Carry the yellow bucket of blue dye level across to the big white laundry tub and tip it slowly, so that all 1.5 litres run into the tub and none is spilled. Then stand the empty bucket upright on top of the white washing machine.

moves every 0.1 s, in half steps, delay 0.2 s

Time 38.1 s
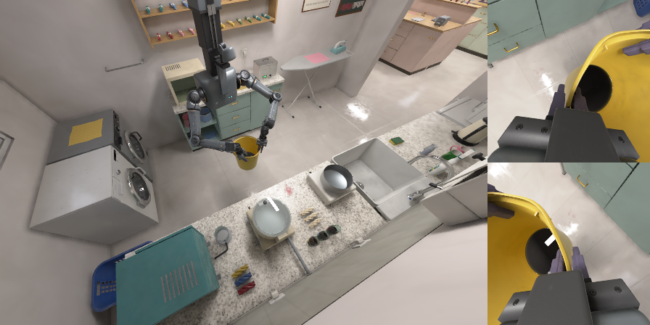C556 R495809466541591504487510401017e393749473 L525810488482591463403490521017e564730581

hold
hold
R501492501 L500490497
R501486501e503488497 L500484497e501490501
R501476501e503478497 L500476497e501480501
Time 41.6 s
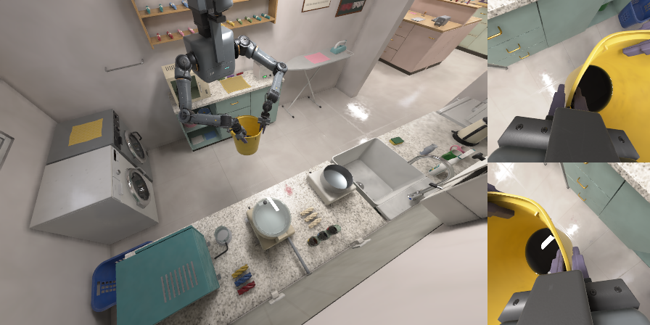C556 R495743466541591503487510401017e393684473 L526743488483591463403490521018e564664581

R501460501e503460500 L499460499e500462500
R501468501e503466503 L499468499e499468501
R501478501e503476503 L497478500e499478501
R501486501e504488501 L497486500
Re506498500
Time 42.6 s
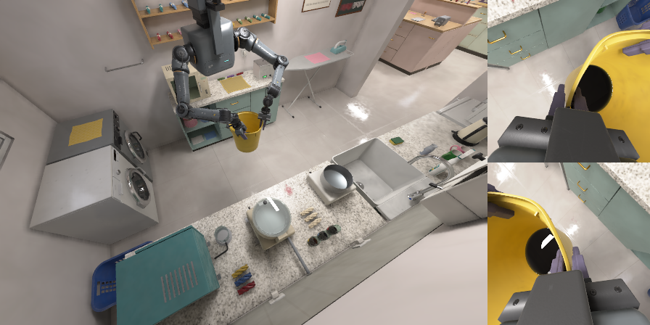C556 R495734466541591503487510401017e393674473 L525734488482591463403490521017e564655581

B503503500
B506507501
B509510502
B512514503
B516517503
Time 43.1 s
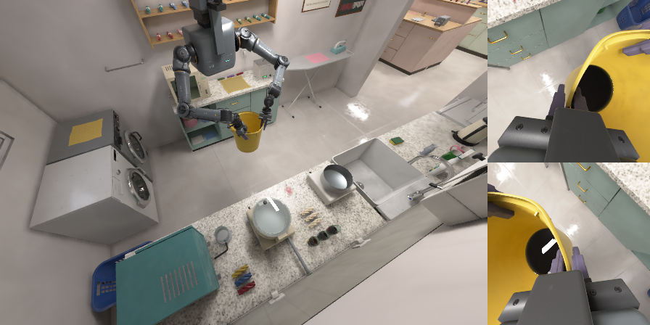C556 R498734466541591504487510401017e397674473 L529734488482591463403490521017e567655581

B519521503
R504492501 B522524504
B525527505
B527529505
B530532505
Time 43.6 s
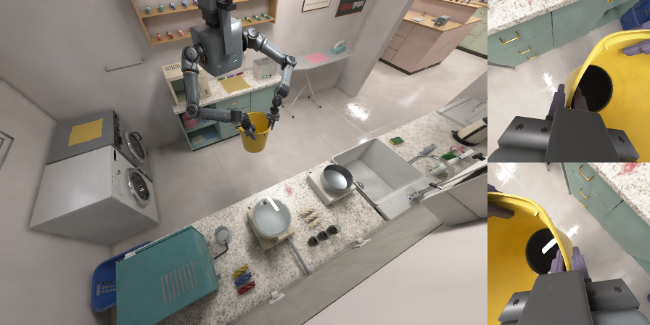C556 R516734465541591504488510401017e415674470 L547734487483591463402490519017e584655581

B532535506
B534538506
B537541507
B539543507
B541545508
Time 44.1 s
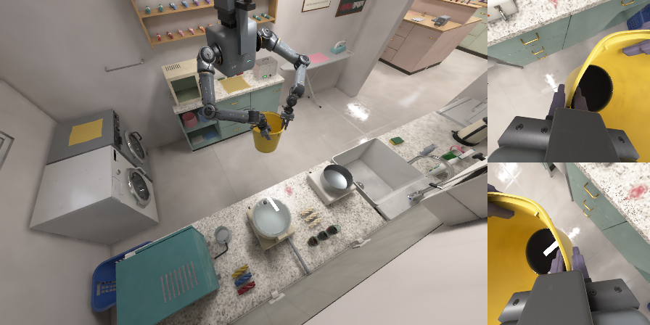C556 R546734463541591505491510401017e445674467 L576734487484591462402490517017e610655581

B542547508
B544549508
B546550508
B547551509
B548552509
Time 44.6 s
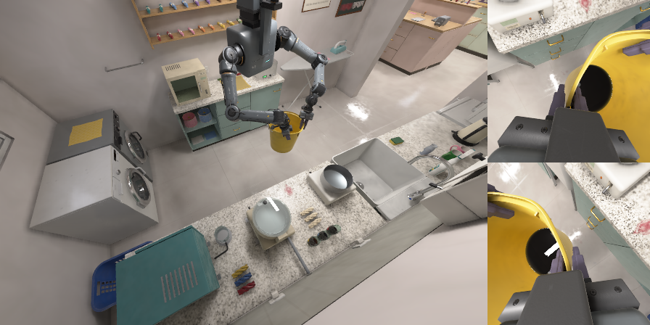C556 R585734463540591506494510401017e483674463 L614734487485591462402490514017e646655583

B548553509
B549554509
B549555509
B549555509
B550554509
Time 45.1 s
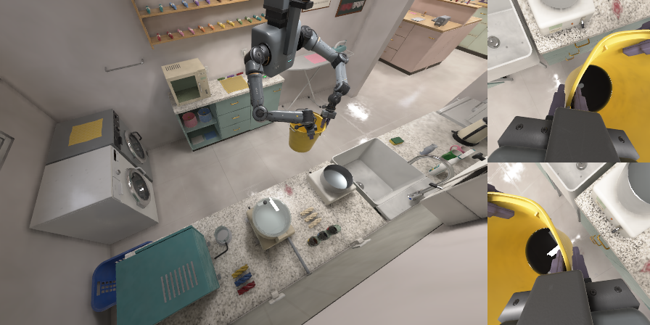C556 R629734463540591508497510401017e528674460 L657734489486591461401490510017e685655586

B550554509
B549554509
B548553509
B547552509
B546551508
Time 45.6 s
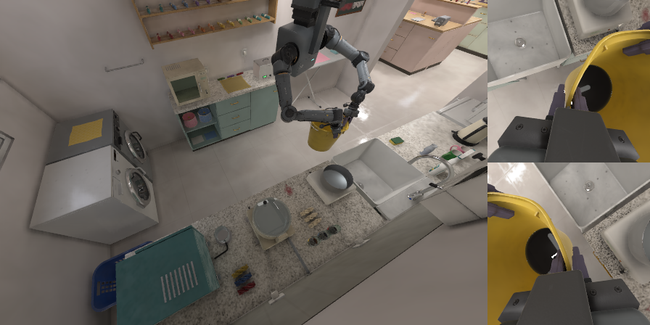C556 R673734466540591509501510400017e572674459 L701734492488591461401490507017e725655590

B545549508
B543547508
B542546508
B540544507
B538542507
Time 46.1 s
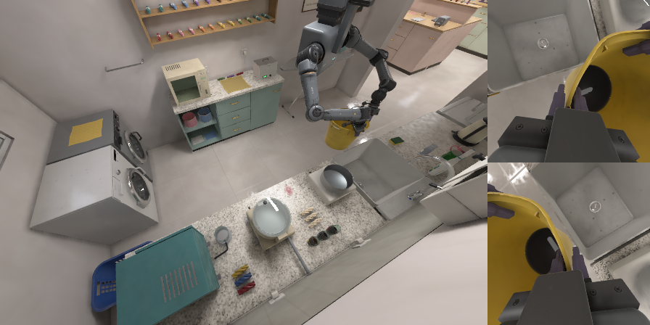C556 R713734469540591510504510401017e612674459 L740734496489591460401490504017e762655595

L497494497 B536540507
B534537506
B531534506
B529532505
B526529505
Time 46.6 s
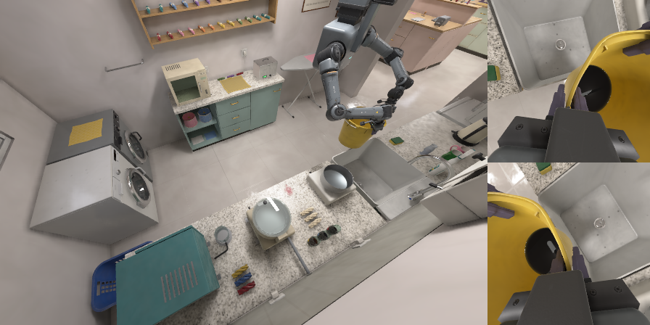C556 R745734473539591511506510401017e644674460 L771734500490591460401490501017e790655599

B523525504
B521522504
B518519503
B514516503
B511513502
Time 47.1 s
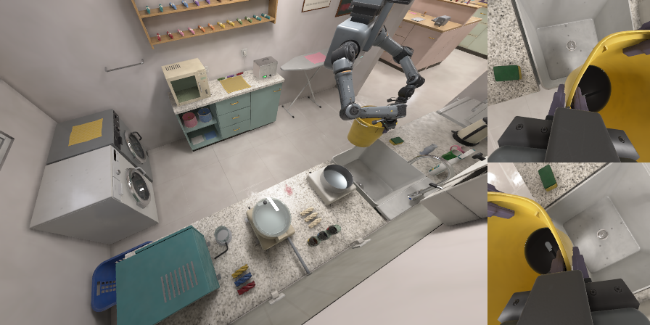C556 R765734475539591512508510401017e664674461 L791734503491591460401490500017e808655603

B508509502
B505505501
hold
hold
hold
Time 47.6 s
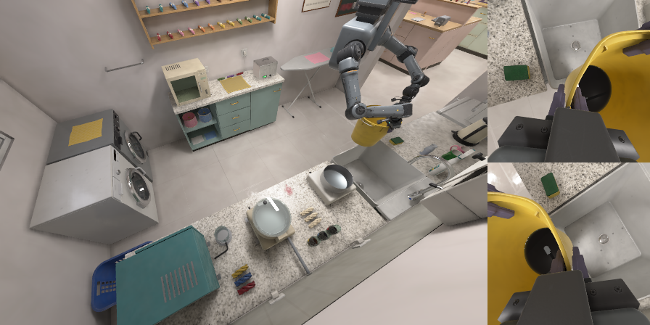C556 R771734476539591512508510401017e671674461 L797734504491591460401490499017e814655604

hold
hold
R508494491 L505494486
R514494478 L511494472
R521492462 L519492458
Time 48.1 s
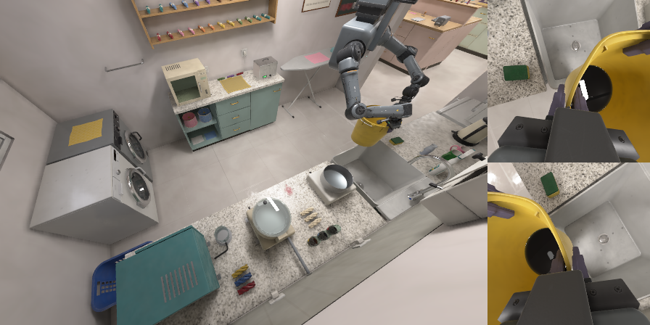C556 R771734476539591512508510401017e671674461 L797734504491591460401490499017e813655603

R527492452507504501500 L525492448499500507500
R533492439 L533492433
R538488427507506501500 L539488420500500506500
R544478421505506497500 L543480415497500503500
R545472425501504493500 L544472421493500499500
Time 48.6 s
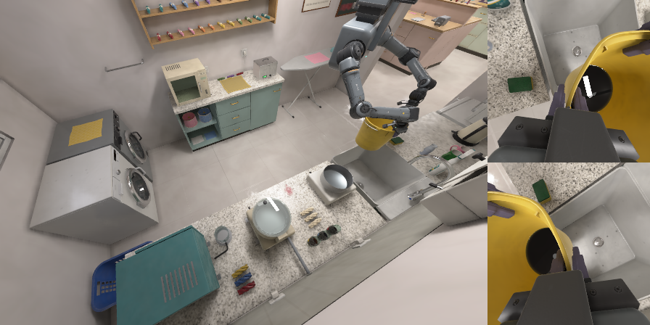C556 R779734461540591512507510401017e678669460 L805734488490591460401490501018e810653588

R543464437497502489500 L542466432488500495500
R538462448495502488500 L537462444487498494500
R532462461494502486500 L529462456487498494500e499484486
R527462470494502486500 L524464465485498492500e504488498
R523466475494502486500 L520466472484498491500e507496507
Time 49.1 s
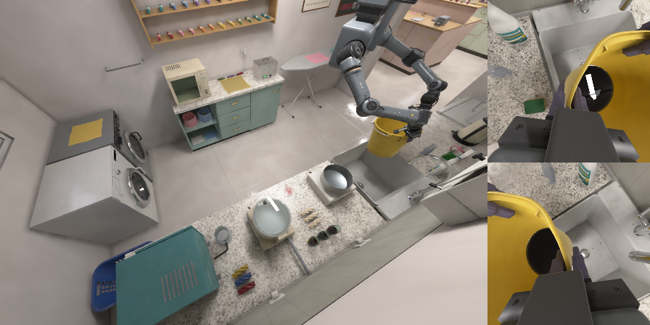C556 R789727445550587502506498400017e682665458 L815727472499587451400501503018e807649578

R524470476492500485500 L518470473484498491500e507498507
R521472476493500483500 L518474473484500491500
R520472478493500483500 L517474475483500492500
R520476480492500482500 L517478478483500492500
R517480481492500482500 L514480478483500492500
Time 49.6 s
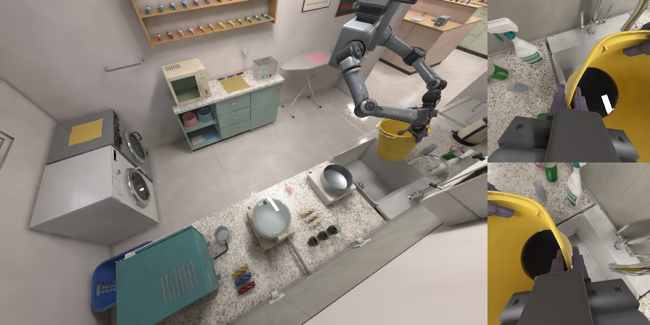C556 R794721438561579490504484401016e678665457 L821721465512579439401516502016e809648580

R516482482492500482500 L513482479483500492500
R516482482491498484500 L512484481484500491500
R515484484491498484500 L510486482484500491500
R512486487491500484500 L509488484484500491500
R511488488491500484500 L508488485484500491500
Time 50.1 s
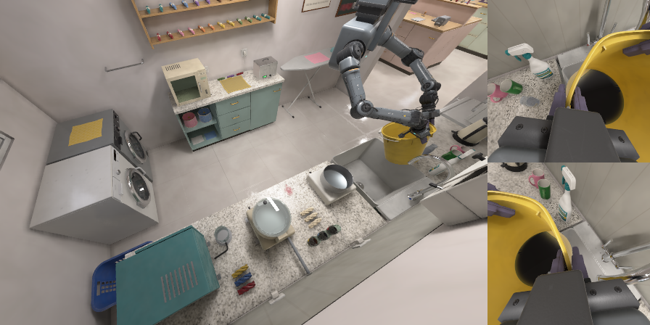C556 R798718433572567481502470405016e673668457 L824718460522566429405530499016e809651583

R509490490489500482500 L508490488484500491500
R508490491489500482500 L505492488484500491500
R507492493489500482500 L505492488482498490500
R505492494490500481500 L504494490482498490500
R504492496490500481500 L504494493482498490500
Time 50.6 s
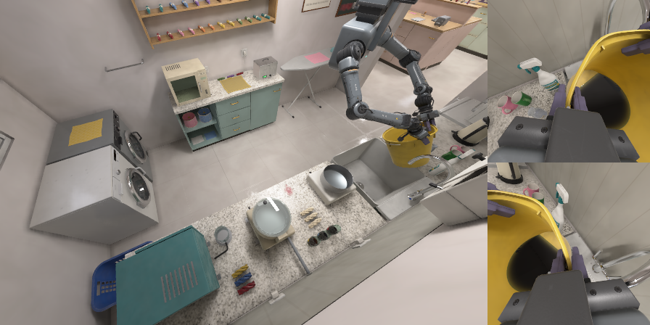C556 R800718430580553473497458409015e669671458 L826717457529553420409542495015e808655585

R504492498492500482500 L503496494482496490500e493514502
R501494499492502482500 L501498496482496490500
R501494499491502484500 L501496496482496490500
R500494500492502485500 L500496497485496490500
R500494500495502485500 L500496497487496491500
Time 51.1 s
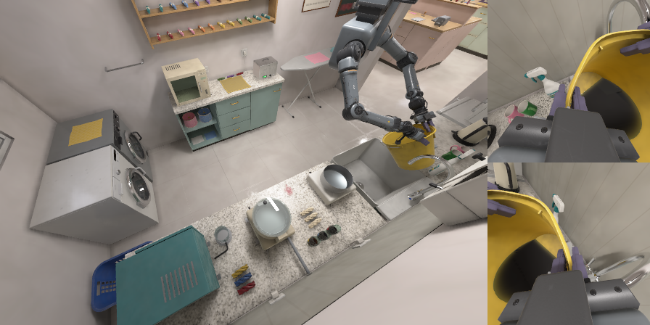C556 R800718430586539468492448415015e666674461 L825718457533539414415551491015e806659586

R499494501494502486500 L500496497485496492500
R497492503494502486500 L499496499485496492500
R497492503494502486500 L497494500487494494500
R497492503496502486500 L497494500487494494500
R497492503495502488500e500510506 L499494501487496494500
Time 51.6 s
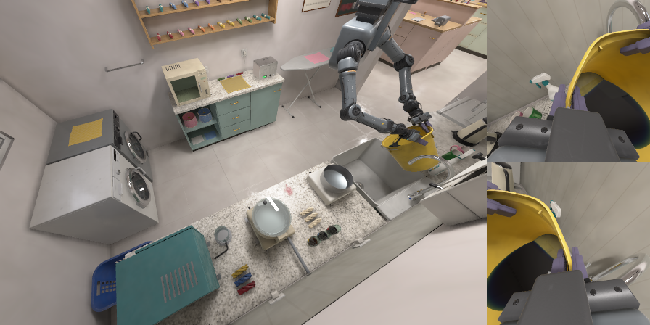C556 R798719430590528465488441420015e664677463 L824719457536528411420558486015e804663586

R497492503495502488500e499508507 L500494500487496494500
R497492503495502488500e499512510 L499494499488496495500
R499492501495502488500e499512510 L499492499489496498500
R500492503497502489500 L500494500489494498500
R499492501498502490500 L499492499
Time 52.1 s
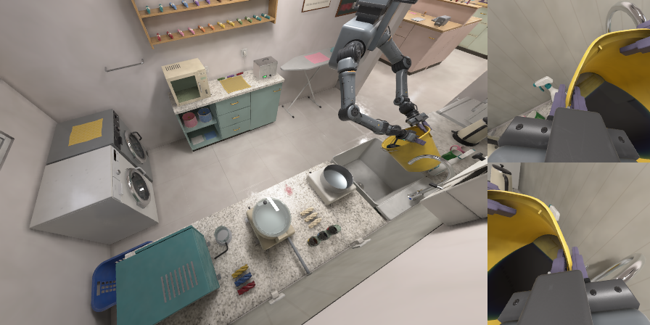C556 R797720431591521464484438423015e663679464 L823720458537520409424562483015e802666586

R499490501498502490500 L500492497491496498500
R500490503497502489500 L501492499490496496500
R501490501 L501490499
R501490501499502489500 L501492499490496499500
R500490500498502490500 L501492496
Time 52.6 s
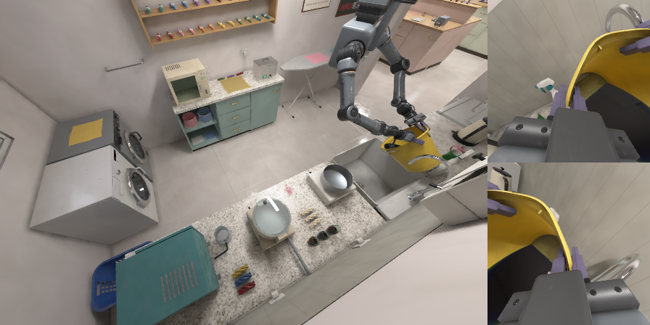C556 R796720432592517464482436425015e662680465 L822720459538516409426565481015e801667586

R500490500498502490500 L501492496490496499500
R501490501498502490500 L500492497
R500490503498502490500 L501490499490496499500
R501490501498502490500 L501490499490496499500
R501490501498502490500 L500490497490496499500
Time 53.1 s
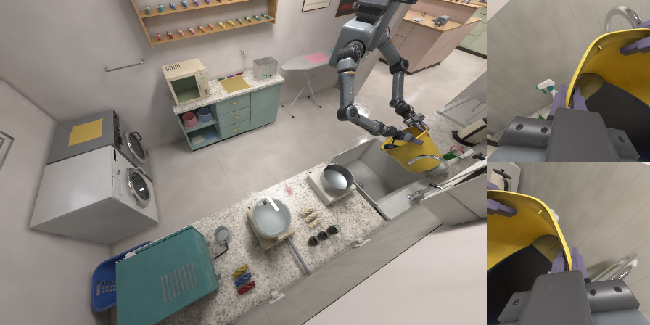C556 R795720433592514463481435427015e662681466 L821720460538513409427566479015e800668586

R500490500498502490500 L500492497490496499500
R499490501498502490500 L500492497490496499500
R501490501498502490500 L501490499
R501490501499502489500 L501490499490496499500
R501490501498502487500 L501490499490496499500
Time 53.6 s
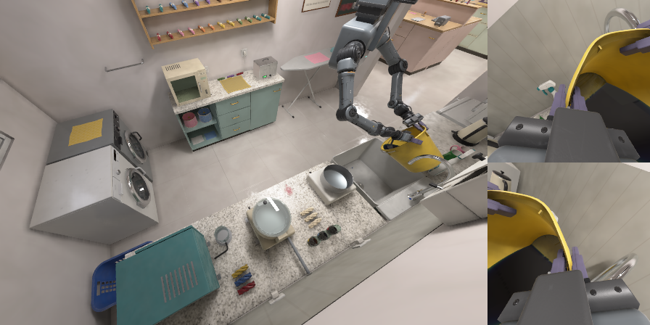C556 R794720433592511463479434428015e662682467 L820720460538511408429567478015e799670586

R499490501497502489500 L500492497490496499500e487510488
L500492497e489508488
L501492496492496500500e488508492
R503490500 Le488510492
hold
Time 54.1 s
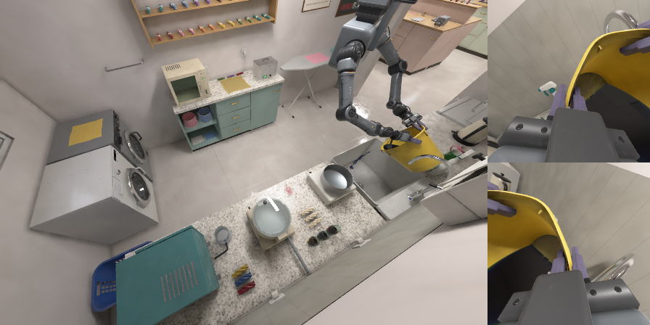C556 R794720434592509463478433429015e661682468 L819720461539508408430568477015e798670585

hold
R503490500500502492500 L503490497
R501490501498502490500 L501490499490496499500
R500490503497502489500 L500490497
R499490501498502487500 L499492499490496499500
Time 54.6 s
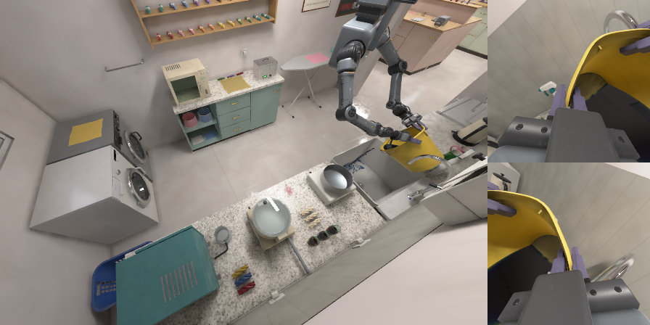C556 R793720434593507463477432430015e661683468 L819720461539507408431568476015e798670585

R500490503 L500492500490496499500
R500490503498502490500 L501492499
R500490503498502490500 L501490499490496499500
R500490503 L500490500
R500490503499500489500 L500490500490496499500
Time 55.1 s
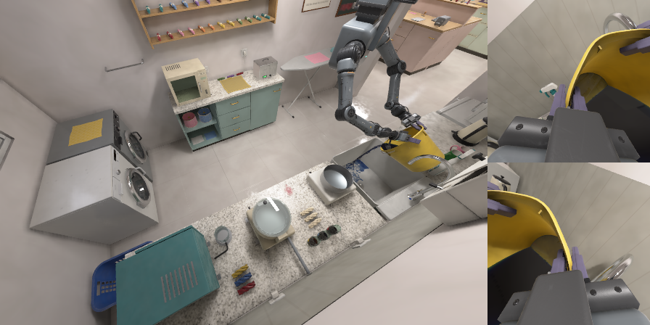C556 R792720435593504463476431432015e661684469 L818720462539503408432569474015e797672585

R500492503498502490500 L499492499490496499500
R500492503497502489500 L500492497490496499500
R500492503 L499492499490496499500
R499492504498502490500 L499492499
R497492503498502490500 L499492499490496499500
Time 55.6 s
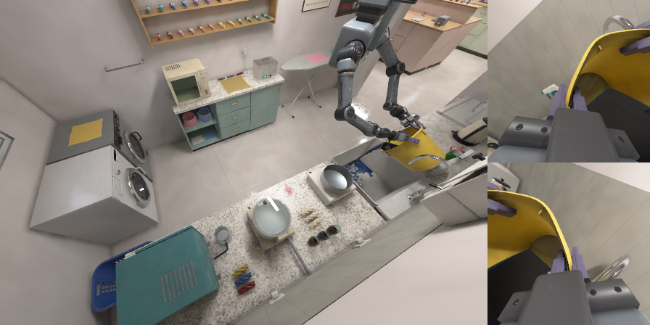C556 R792720436593501463474430433015e661684470 L817720463539500408434570472015e796673585

R499492504 L499492499
R500490503498502490500 L499492499490496499500
R499492504 L499492499
R499492504499502489500 L497492500492496500500
R499492504 L497492500492496500500
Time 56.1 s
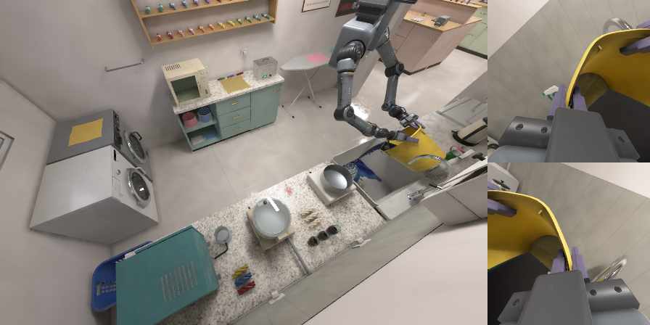C556 R790720437593498463472429435015e660685471 L816720464539497408436571471015e795674585

R499492504498502490500 L499492499489496501500
R497492503498502490500 L499494499489496501500
R499494504498500490500 L497494500490496499500
R499494504 L499494501
R497494506501502490500 L497492500492496500500
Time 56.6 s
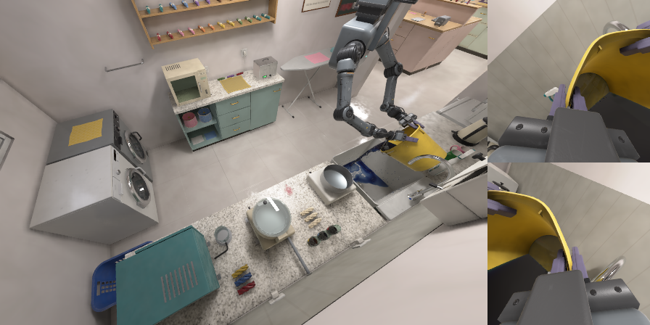C556 R789720438593494463470428437015e660686472 L815720465539494408438572469015e793675585

R497492506499502489500 L497492500490496499500
R497492506 L497492500490496499500
R497494506500502492500 L497494500492496500500
R497494506500502492500 L496494502492496500500
R496494507498502490500 L495494503490496499500
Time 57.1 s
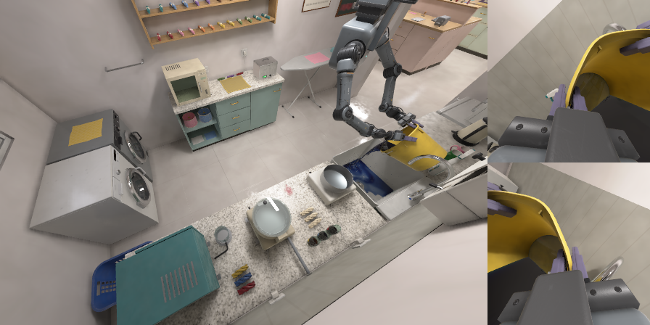C556 R788719439593491463469428438015e659687473 L814719466538491408439573467015e792676585

R496494507498502490500 L495494503
R495494506498502490500 L495496503490496499500
R495494506498502490500 L495494503
R493496507501502490500 L495494503492496500500
R495496509501502490500 L495496503492496500500
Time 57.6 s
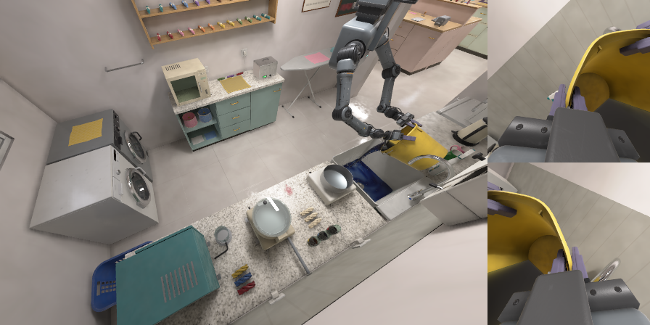C556 R786718440592486464466427441015e659688474 L812718468538486409442573465015e791678585

R493494510498502490500 L495496506490496499500
R493494510498500490500 L492494506490496499500
R493494510500500492500 L492494506490496499500
R493494510500502492500 L492494506
R492496512501502490500 L492496506490498499500
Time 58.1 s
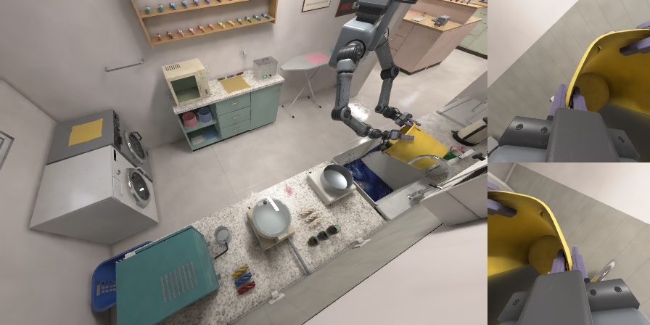C556 R784718443592482465464426444015e658689475 L810718470538482409444574462015e789680586

R492496512499502489500 L491496508490498499500
R491496513498500490500 L489496509490496499500e480512490
R489496512500500492500 L488496508490496499500e478512488
R488496513500502492500 L488494508490498499500e481514491
R490496515499502489500 L488496511490498499500
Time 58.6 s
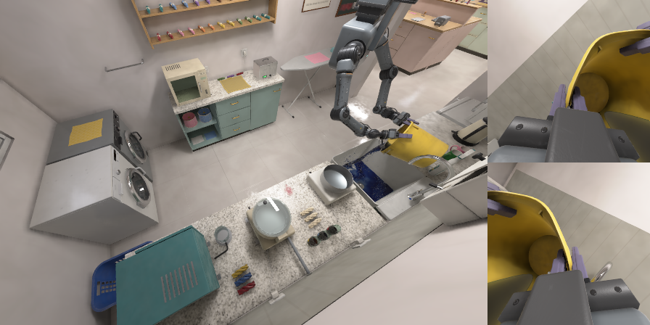C556 R782716445591476466460425447015e657690477 L808717472537476410447574459015e788681585

R490498515499500489500 L488496511489496498500
R487498515498500490500 L486496509489496498500
R487498515500500492500 L486496509490498499500
R488498516501500490500 L488498511491498498500
R490498515498500490500 L488498511490498499500
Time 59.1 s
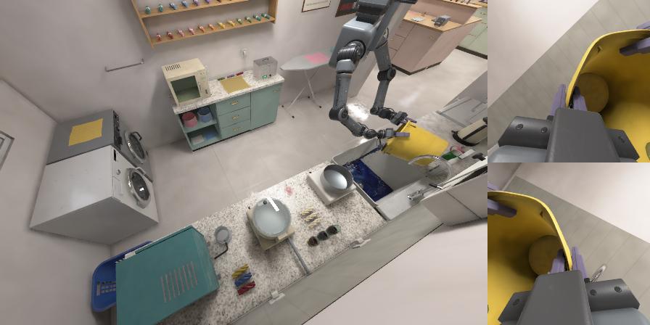C556 R778715448589470467456425451014e656691479 L804716475535470411451575455015e785683585

R488500513500500492500 L488498508490498499500e466526502
R491500510501500490500 L489498506490498499500e468524503
R495502512 L493500507e474518499
R498500509503500494500 L496498504493498502500e476516497
R497498506503500494500
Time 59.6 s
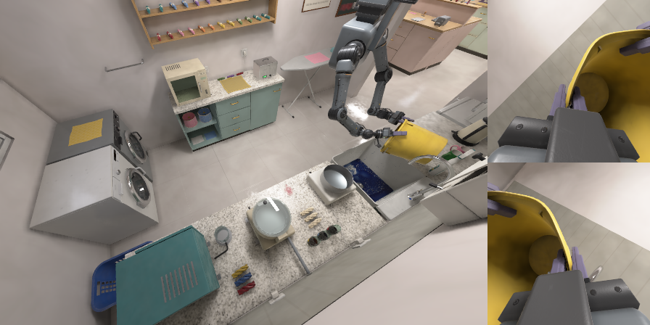C556 R776715451588464468453425454014e656693481 L802715478533465413454575452015e782686587

hold
hold
hold
hold
hold
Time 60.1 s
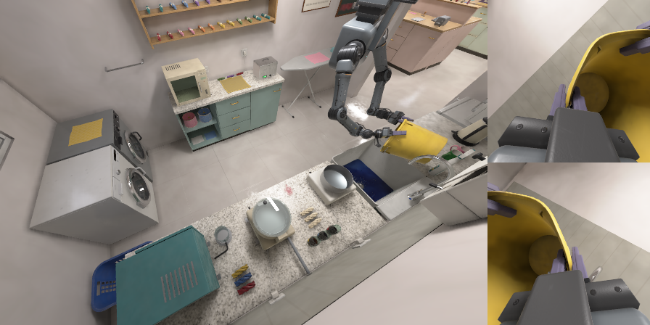C556 R776715451588464468452425454014e656693481 L801715478533464413455575452015e781687588

hold
hold
hold
R507502495507500498500 L505500491499496507500
R516504488511500502500 L513502482503496511500
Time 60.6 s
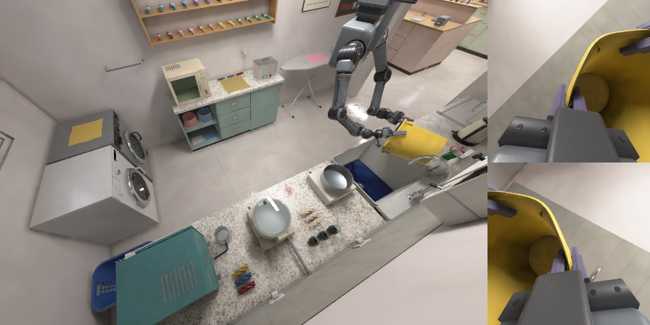C556 R776715451588464468452425454014e656693481 L801715478533464413455575452015e781687588

R526504477516500506500e512494487 L524504473505498515500
R534508471518500510500e514490481 L532506467510498519500
R540512464522500514500e516486479 L540510458514498523500
R546514458527500518500 L547514453517498526500
R547512459528500520500 L547512453519498527500
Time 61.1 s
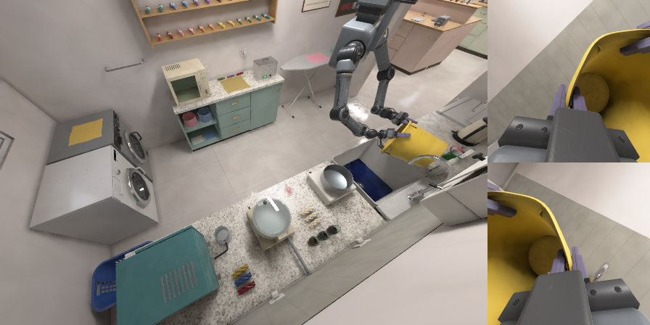C556 R783717444591479465461426445014e658689476 L809717471537479410446574460015e788682588

R545510462528500520500 L543508458520496529500
R539506468528500520500 L538504464520496529500
R537502471528502520500 L535500467519496527500
R531498477528502520500 L531498471519498527500
R527496481527502521500 L527494476519496527500
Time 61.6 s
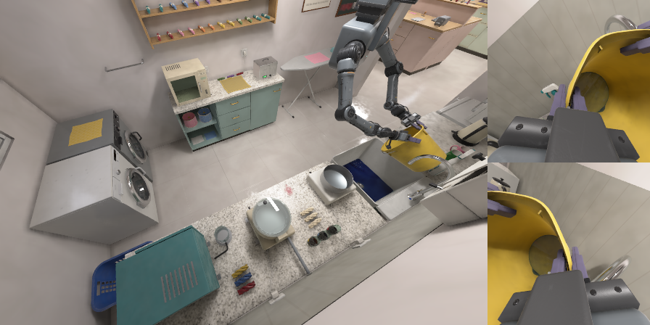C556 R794719434592509463478433429015e661682467 L820719461539509408429567476015e797673588

R523494486527500521500 L522494482520496526500e524466494
R518494489528502520500 L518492486520496526500e522466493
R514492496528502520500 L514492491519496527500e518470495
R510492501527502521500 L510492495519496527500
R503494505527502521500 L501494501520496526500
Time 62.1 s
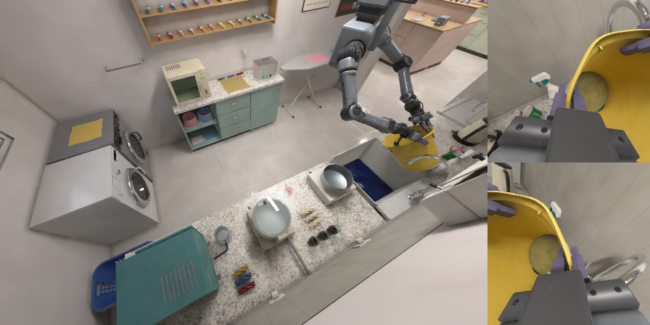C556 R800717429587537468491447416015e665674461 L826717456534538414416553490015e805662587

R496496513528502522500 L495496509521496527500
R482500527528502522500 L483500522521496527500
R468502539528502522500e498486487 L469502534521496527500
R453508552528502522500e491490489 L455508548520496526500
R444510560528502522500e484496494 L445512558520496526500
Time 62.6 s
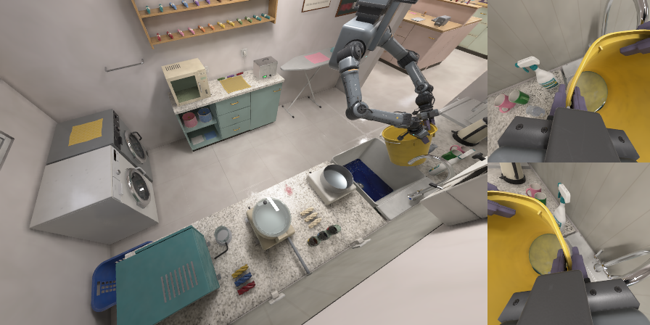C556 R796717434575562479501466406015e668669457 L822716461522563425406533499015e809656588

R436516569528502522500e481500497 L436520566521496527500
R429522573527504524500e482504500 L432526570523496526500
R428528575527504524500e482508502 L429532573523496526500
R429536576527502524500e485510505 L428538575523494526500
R431542575527502524500e488512508 L429546573523494526500
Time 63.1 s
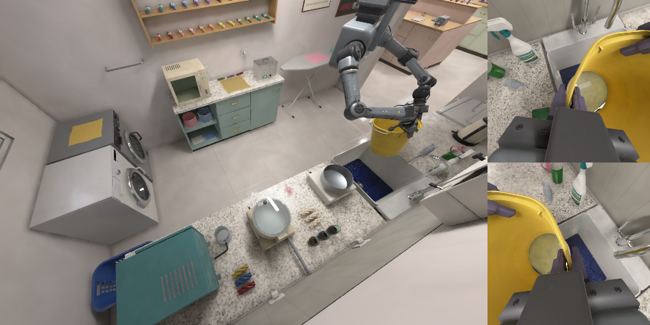C556 R779721452559580494506488401014e663669456 L805721479506581441401510504015e811656595

R435548570527504524500e492514509 L434552567523496526500
R451544555522504520500e498512509 L449548554520496520500
R467536537516504515500e500510508 L465544536514496515539
R483520519510504509500e503506505 L481530518509496508500
Re503504503 L493514507504496504500
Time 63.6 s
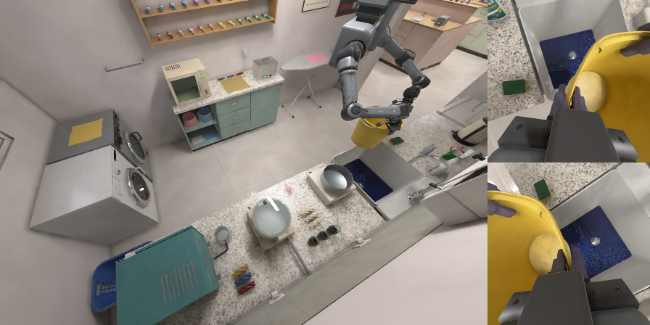C556 R764732468543590510507508401014e661671457 L791732495490589456400491504015e810660598

L500506503
hold
hold
L500498503
L502482510
